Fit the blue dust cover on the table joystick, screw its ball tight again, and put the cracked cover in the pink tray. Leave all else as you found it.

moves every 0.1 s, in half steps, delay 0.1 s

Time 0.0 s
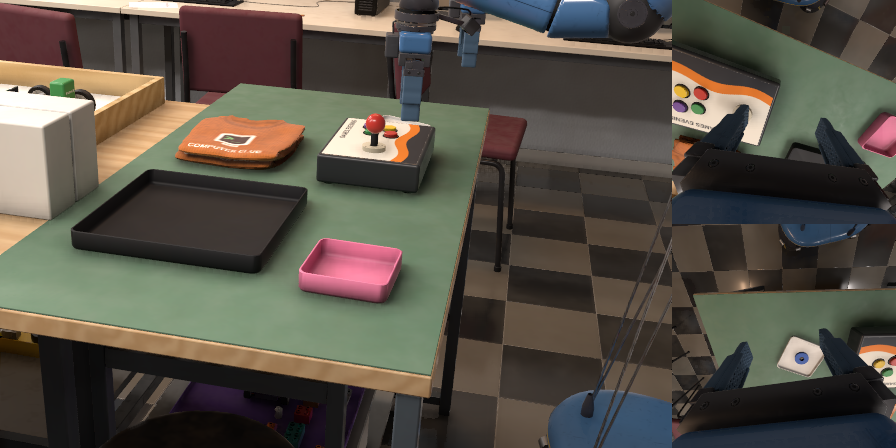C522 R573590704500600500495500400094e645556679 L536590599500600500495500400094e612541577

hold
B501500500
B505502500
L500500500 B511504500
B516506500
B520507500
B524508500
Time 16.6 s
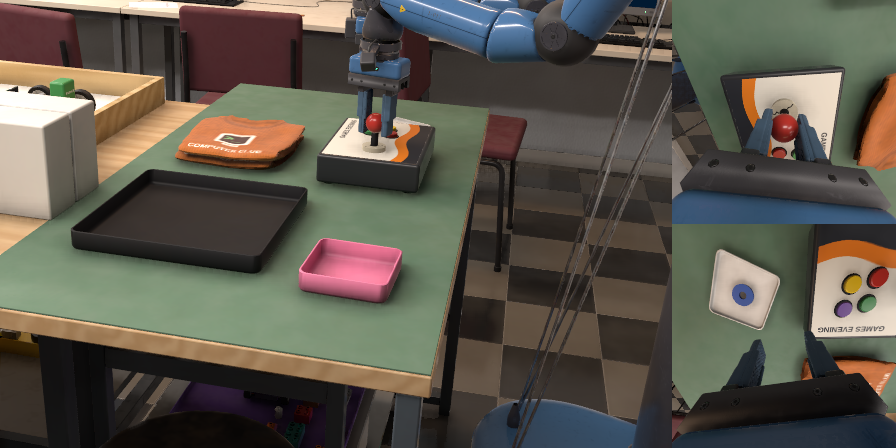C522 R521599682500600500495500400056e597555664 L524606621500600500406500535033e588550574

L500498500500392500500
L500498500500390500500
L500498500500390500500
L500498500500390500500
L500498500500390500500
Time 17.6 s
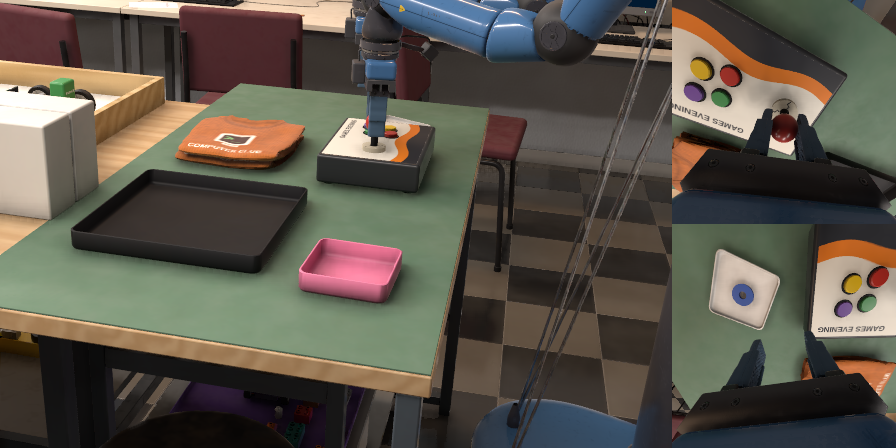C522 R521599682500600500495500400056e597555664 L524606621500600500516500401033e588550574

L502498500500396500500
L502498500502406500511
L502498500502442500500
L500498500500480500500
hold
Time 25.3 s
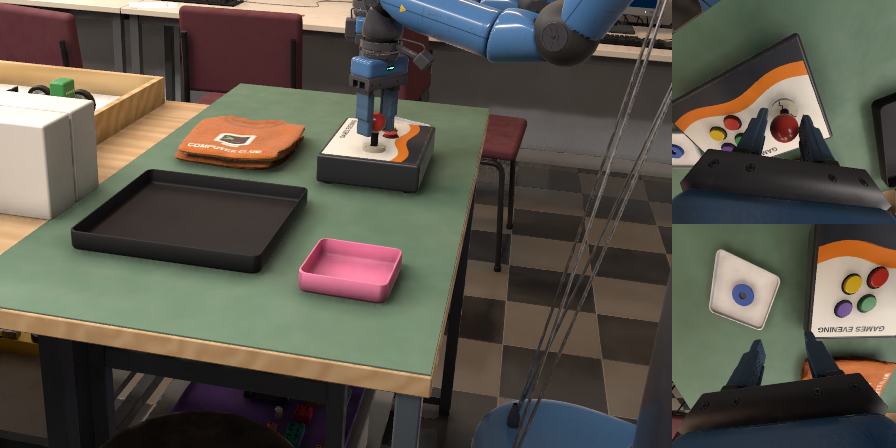C522 R521599682500600500495500400056e597555664 L524606621500600500420500441044e588550574

L500500500500610500500
L500500500500610502500
L502498500500610502500
L502498498500608500500
L500500500500608500500
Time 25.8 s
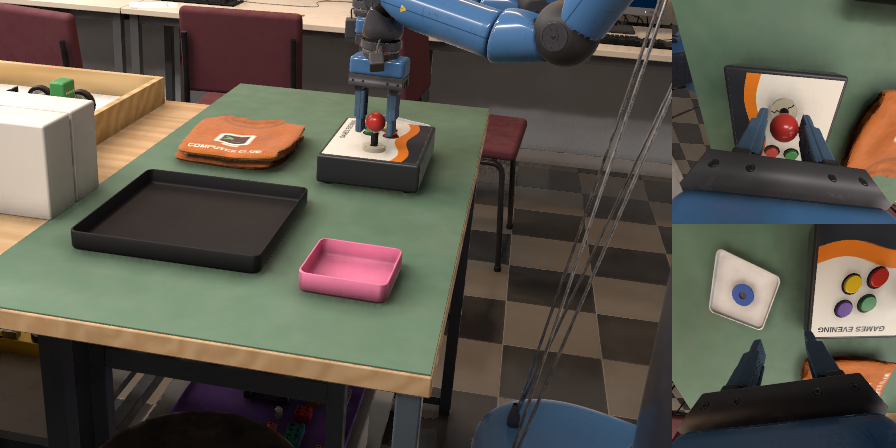C522 R521599682500600500495500400056e597555664 L524606621500600500409500541044e589550574

L500500500500608500500
L500500500500610500500
L500500500500610500500
L500498500500608502500
L500498500500602502500
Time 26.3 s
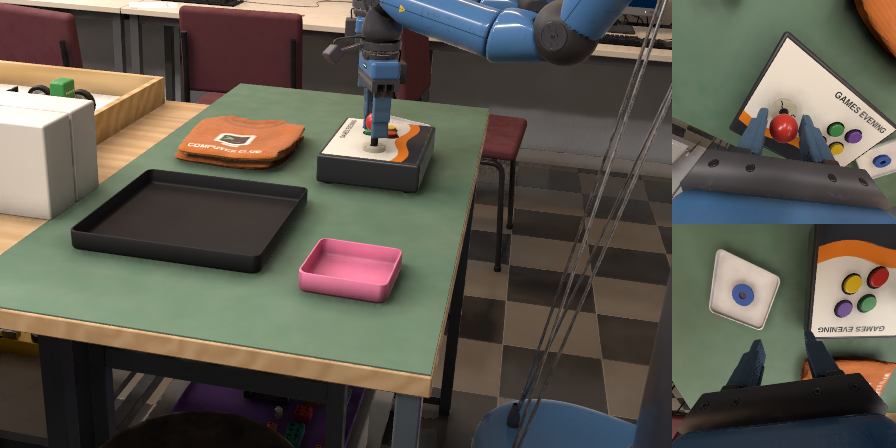C522 R521599682500600500495500400056e597555664 L524606621500600500489500599044e588550574

L500500500500592500460
L500500500500560500460
L500500500500524500460
L502500500500506500462
hold
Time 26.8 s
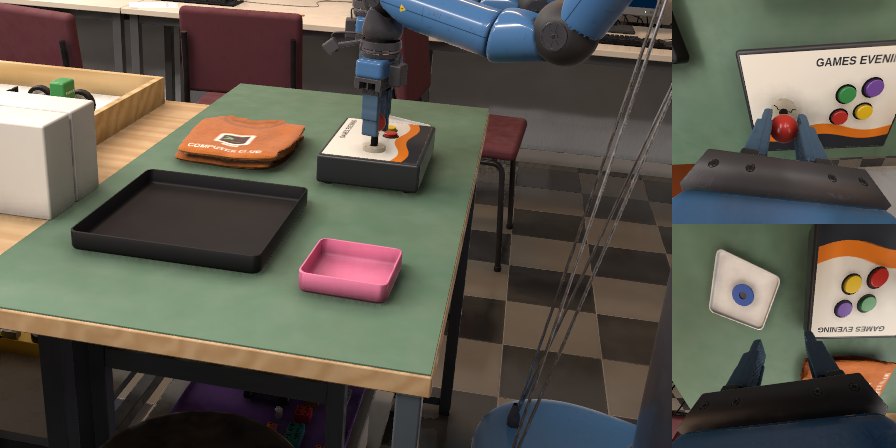C522 R521599682500600500495500400056e597555664 L524606621500600500544500590033e588550574

hold
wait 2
L500500500500458500500
L500500500500414498500
L500500500500398498500
L502500500500394500500
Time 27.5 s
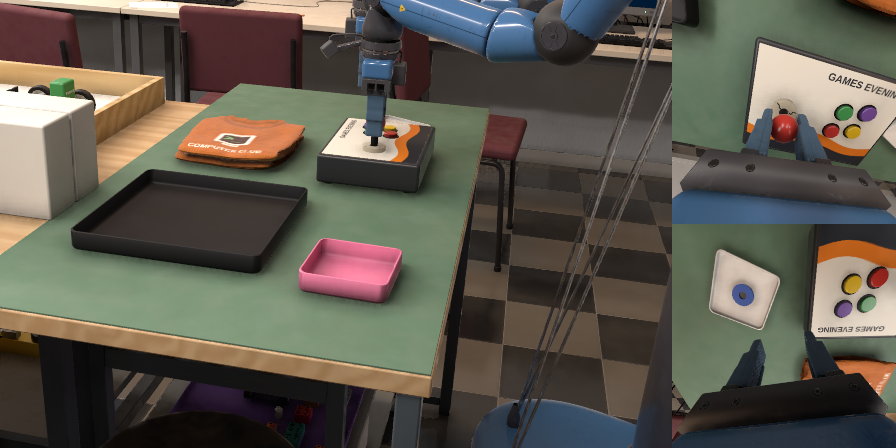C522 R521599682500600500495500400056e597555664 L524606621500600500514500599033e588550574

L502500500500390500500
L502500500500390500500
L500500500500392500500
L500500500500392498500
L500500500502390498500
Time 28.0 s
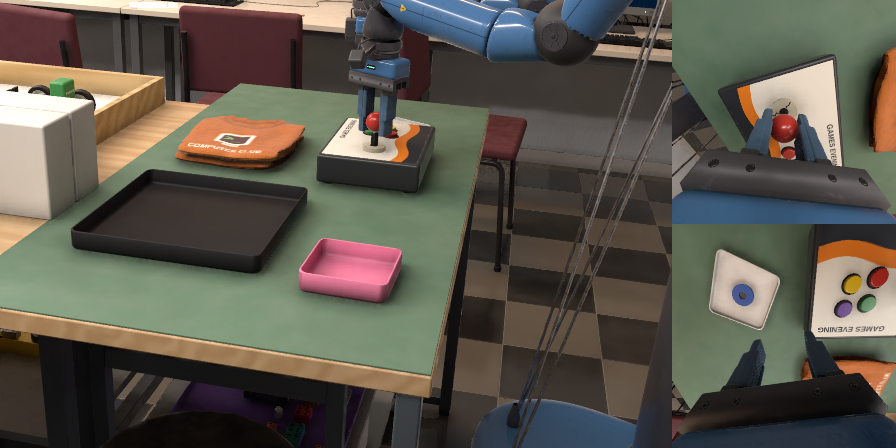C522 R521599682500600500495500400056e597555664 L524606621500600500416500555033e588550574

L502500500500390500500
L502500500500390500500
L502500500500390500500
L502500500500392498500
L502500500502392498500
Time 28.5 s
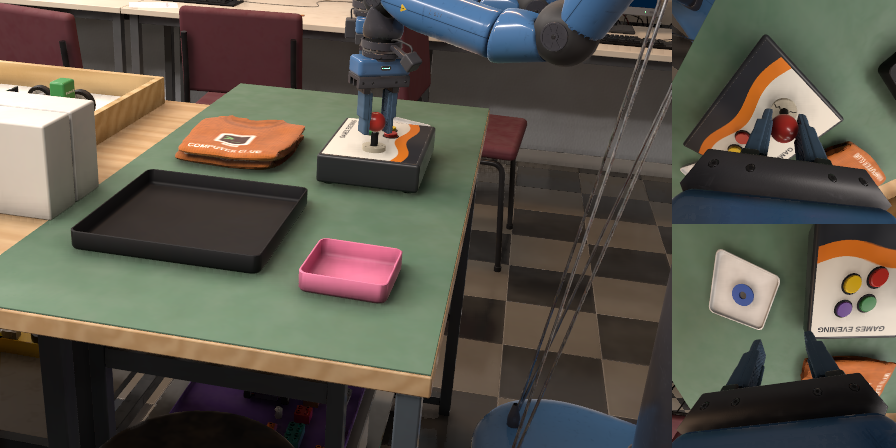C522 R521599682500600500495500400056e597555664 L524606621499600500411499454033e589550574

L502500500502390498500
L502500500500390498500
L502500500500392498500
L502500500500392500500
L500500500502390500500
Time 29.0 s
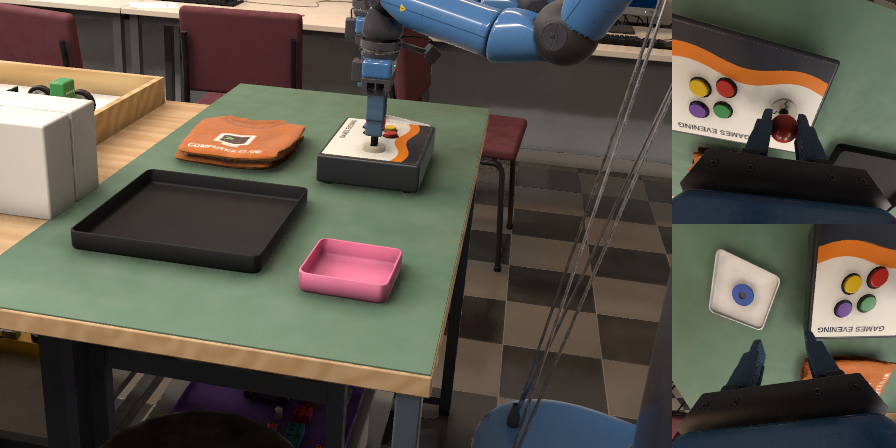C522 R521599682500600500495500400056e597555664 L524606621500600499494499400033e588550574

L500500500502390500500
L500500500500394500500
L500500500500406500511
L500502500500442500500
hold
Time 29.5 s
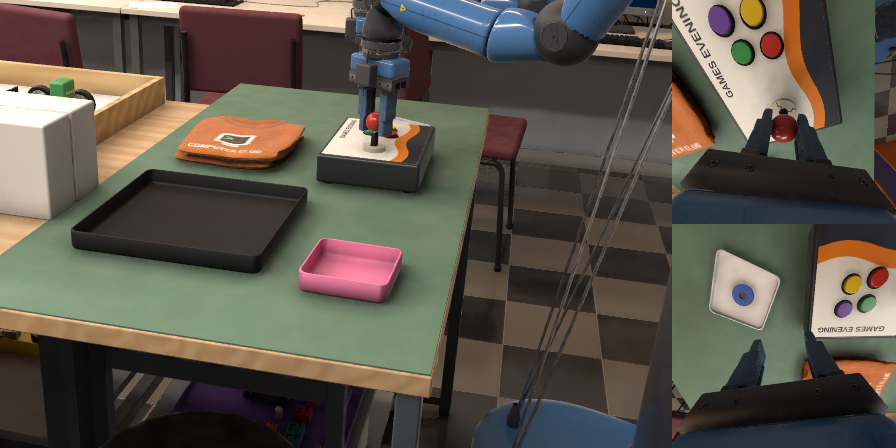C522 R521599682500600500495500400056e597555664 L524606621500600500577500437033e588550574

hold
hold
hold
L500498500500506500500
L500498500500540500500
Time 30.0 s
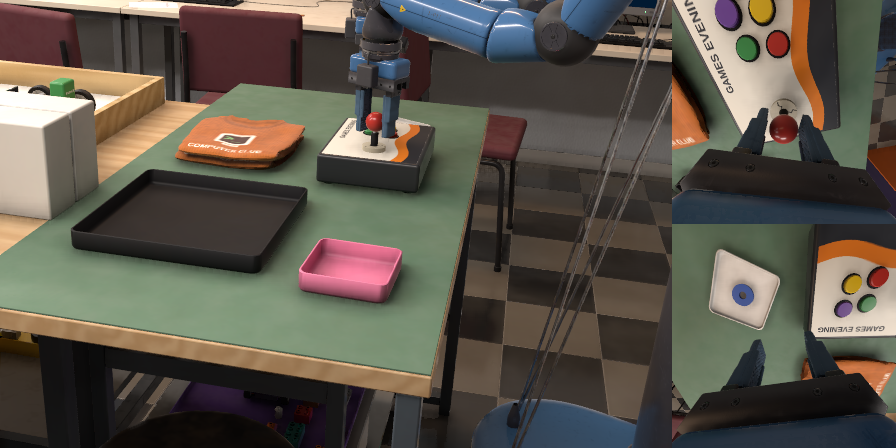C522 R521599682500600500495500400056e597555664 L524606621500600500579500439044e588550574

L500498500502578500500
L500500500500598500500
L500500500500606500500
L500498500500608500500
L500498500500610500500
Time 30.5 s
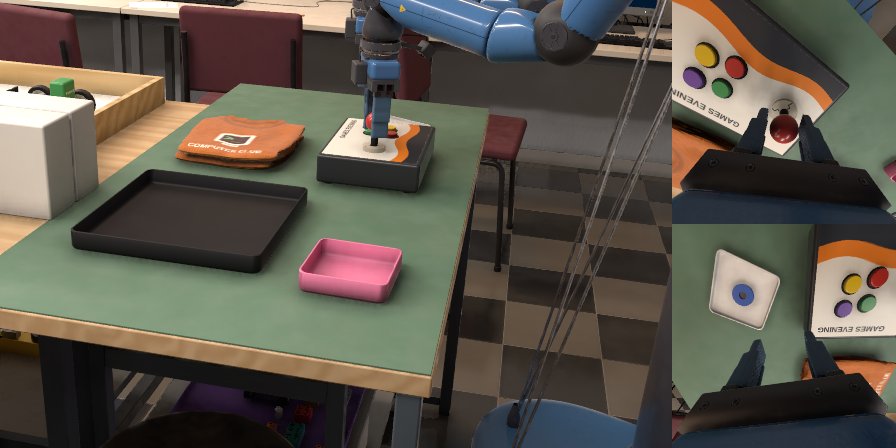C522 R521599682500600500495500400056e597555664 L524606621500600500511500401044e588550574

L502500500500610500500
L502500500500608500500
L500500500500608500500
L500500500500610500500
L500500500500610502500
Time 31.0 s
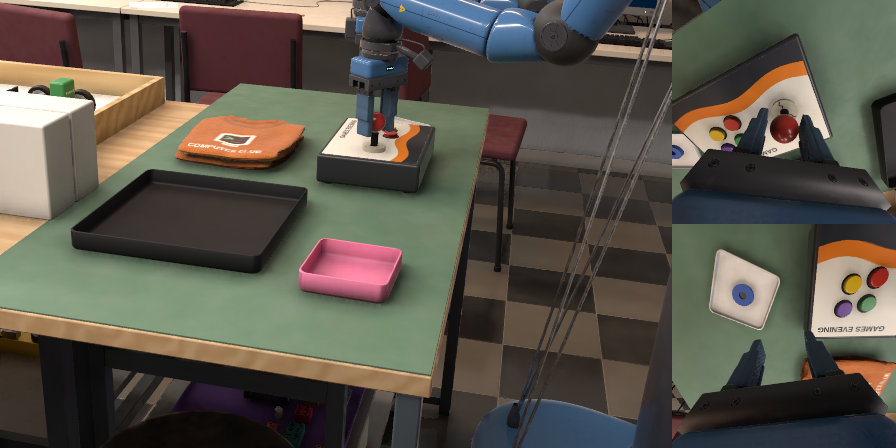C522 R521599682500600500495500400056e597555664 L524606621500600500419500441044e588550574

L500500500500608502500
L500498500500608500500
L500498500500610500500
L500500500500610500500
L502500500500608500500
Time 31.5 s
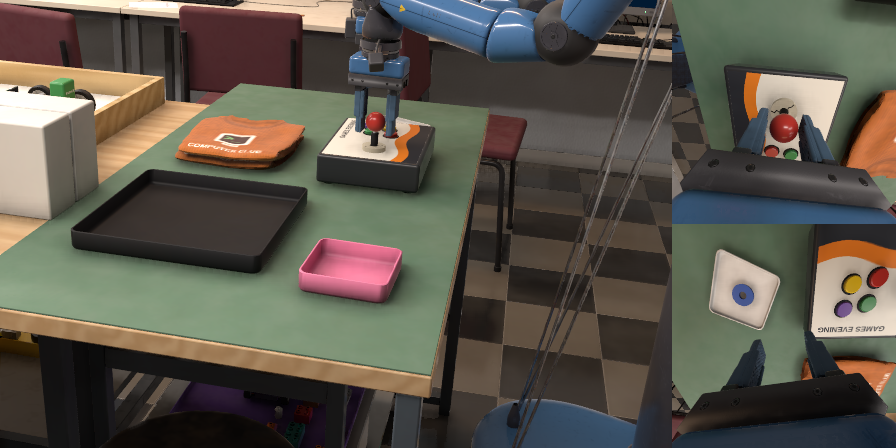C522 R521599682500600500495500400056e597555664 L524606621500600500409500541044e588550574

L500498500500608500500
L500500500500610502500
L500500498500610502500
L502500498500608500500
L500498500500602500500
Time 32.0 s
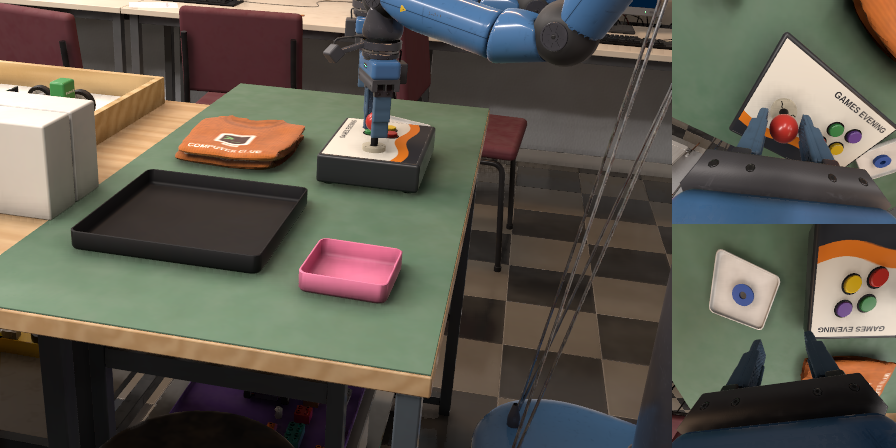C522 R521599682500600500495500400056e597555664 L524606621500600500489500599044e588550574

L500500500500592500460
L500500500500558500460
L500500500500524500460
hold
L500498500500502500500
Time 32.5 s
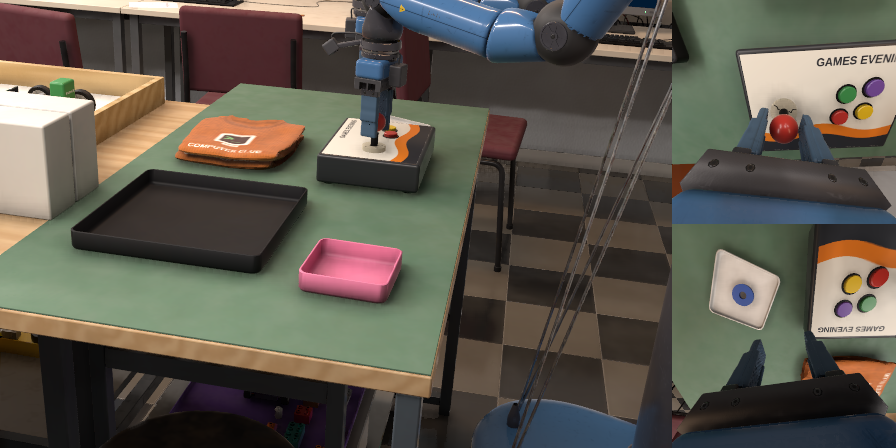C522 R521599682500600500495500400056e597555664 L524606621500600500544500590042e588550574

L500498500500500500466
hold
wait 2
L502498500500472500500
L502498500500442500500
L500498500500416500500
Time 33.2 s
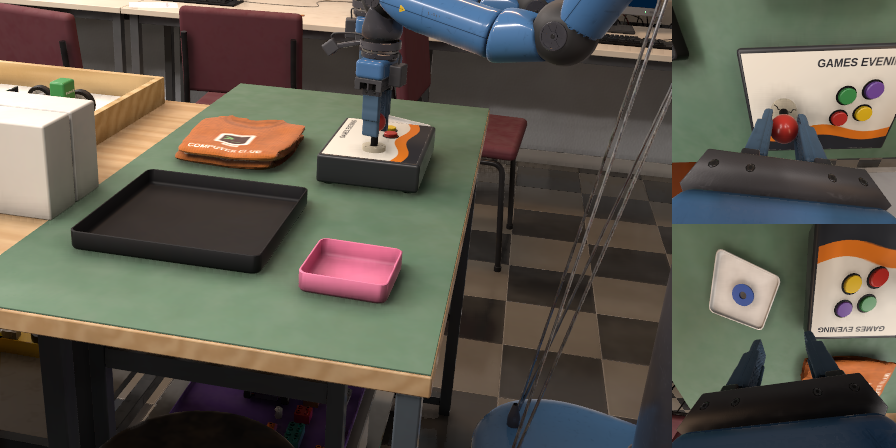C522 R521599682500600500495500400056e597555664 L524606621500600500536500593032e588550574

L500498500500400500500
L502498500500392500500
L502498500500390500500
L502498500500390500500
L500498500500392500500
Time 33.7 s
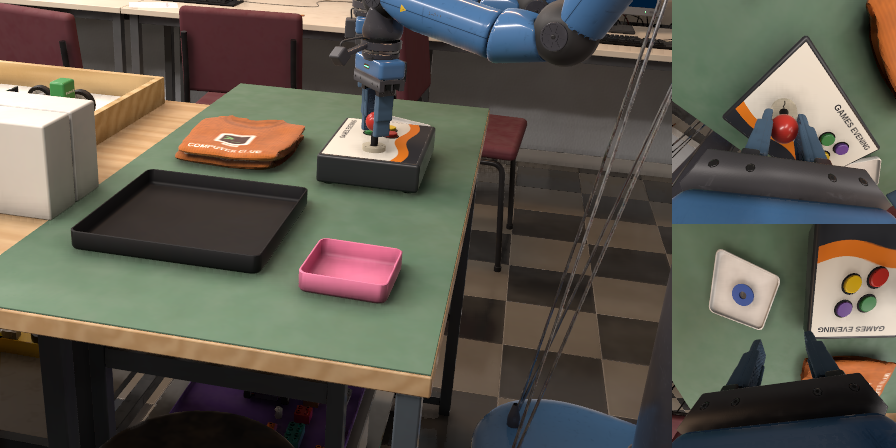C522 R521599682500600500495500400056e597555664 L524606621500600500447500585032e588550574

L500500500500392498500
L502500500500390498500
L502500500500390500500
L502500500500392500500
L502500500500392500500
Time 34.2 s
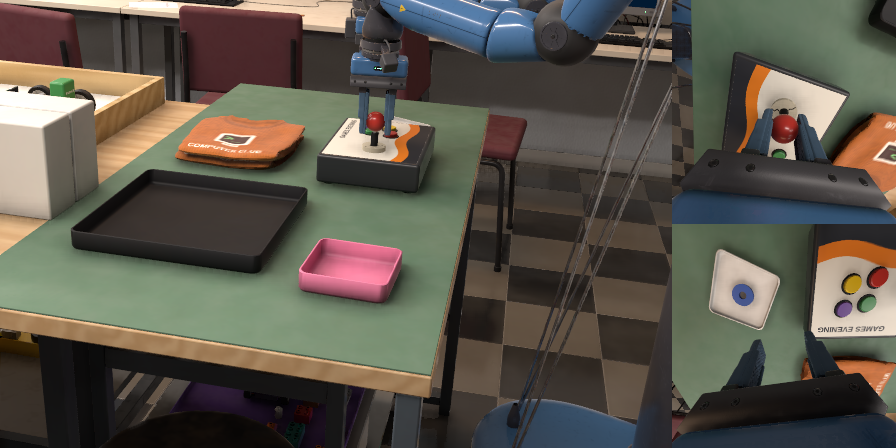C522 R521599682500600500495500400056e597555664 L524606621500600500400500497032e588550574

L502500500502390500500
L502500500502390498500
L500500500502390498500
L500500500500390498500
L502500500500390498500
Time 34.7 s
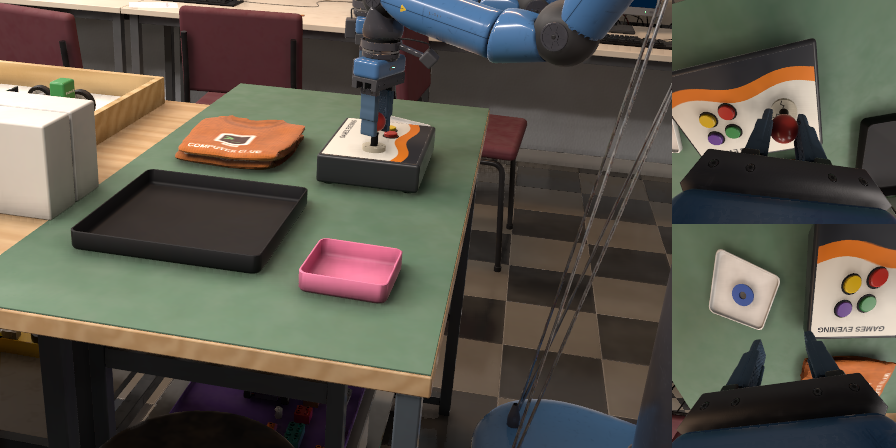C522 R521599682500600500495500400056e597555664 L524606621500600500452500412032e588550574

L502500500500392500500
L502500500500392500500
L500500500502390500500
L500500500502390500500
L500500500500390500500
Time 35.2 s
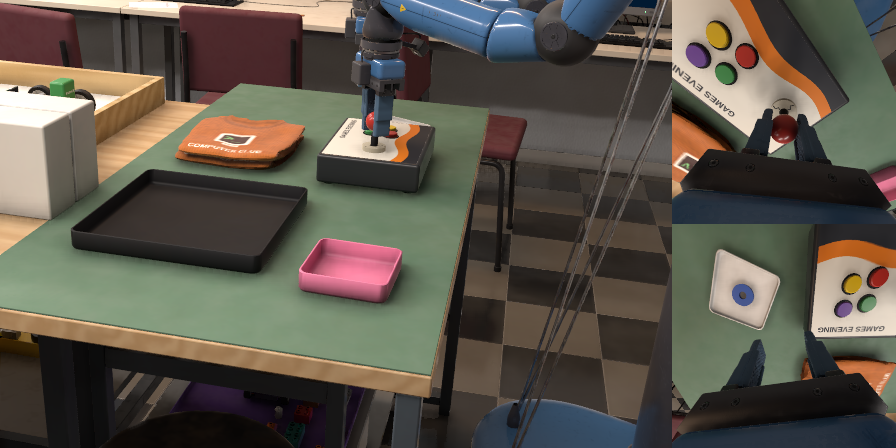C522 R521599682500600500495500400056e597555664 L524606621500600500552500415032e588550574

L500500500500390500500
L500500500500392500500
L500500500502392500500
L500500500502390500500
L500500500500394500500
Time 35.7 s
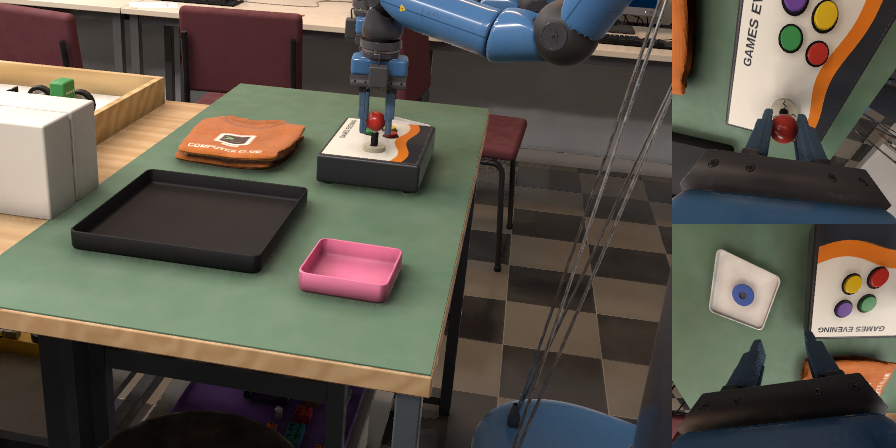C522 R521599682500600500495500400056e597555664 L524606621500600500600500502032e588550574

L500500500500408500500
L500500500500430500500
L500496500500462500500
L500492500500488500500
hold
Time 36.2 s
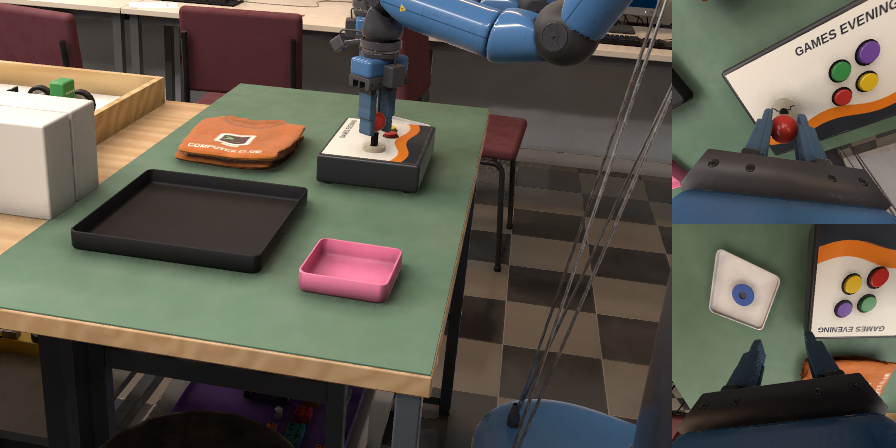C522 R521599682500600500495500400056e597555664 L524606621500600500573500569032e588550574

L502496500500500500500
L502498500
hold
L500498500
L500486500
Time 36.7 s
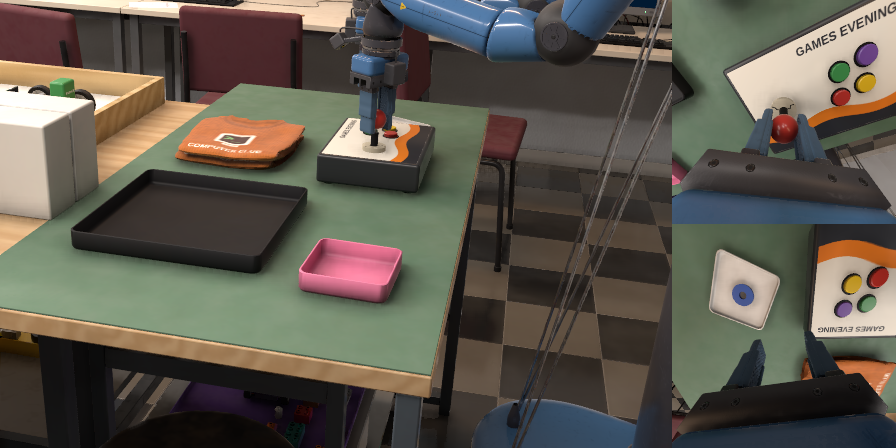C522 R521599682500600500495500400056e597555664 L524605621500600500572500569032e588550574

R500498498 L498476498
R501500488 L496478485
R501500474 L490484467
R502500450 L481492439
R505500428 L474496418
